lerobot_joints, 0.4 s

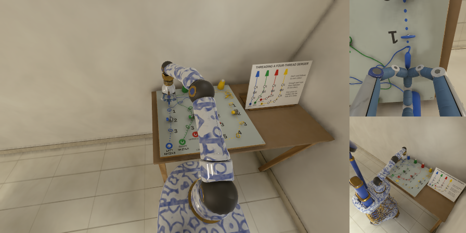R joints 3 60 31 53 -27 72 -34, 669 109 821, 0 1 -100, 55 83 1, 0, tips 0 -8 133, 7 4 134, -6 3 133. Torso joints 438. Base. Head -6 51. Camera 15 143 1456, 62 -7 -78, -11 -99 0
{"j1.pos": 3.4, "j2.pos": 60.1, "j3.pos": 31.1, "j4.pos": 53.5, "j5.pos": -27.4, "j6.pos": 72.4, "j7.pos": -34.2, "grip.pos": 0, "thumb_x.pos": 0.0, "thumb_y.pos": -8.3, "thumb_z.pos": 133.5, "index_x.pos": 6.9, "index_y.pos": 3.6, "index_z.pos": 133.6, "middle_x.pos": -5.9, "middle_y.pos": 3.4, "middle_z.pos": 133.1, "t1.pos": 438.1, "forward.pos": 0.0, "left.pos": 0.0, "turn_left.pos": 0.0, "pan.pos": -6.5, "tilt.pos": 51.4}

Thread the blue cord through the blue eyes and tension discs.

{"j1.pos": 2.4, "j2.pos": 61.8, "j3.pos": 31.7, "j4.pos": 50.3, "j5.pos": -28.1, "j6.pos": 73.9, "j7.pos": -38.8, "grip.pos": 0, "thumb_x.pos": 0.0, "thumb_y.pos": -4.3, "thumb_z.pos": 130.8, "index_x.pos": 1.7, "index_y.pos": -1.0, "index_z.pos": 129.6, "middle_x.pos": -1.4, "middle_y.pos": 1.3, "middle_z.pos": 130.0, "t1.pos": 438.1, "forward.pos": 0.2, "left.pos": 0.1, "turn_left.pos": 0.0, "pan.pos": -6.4, "tilt.pos": 51.4}
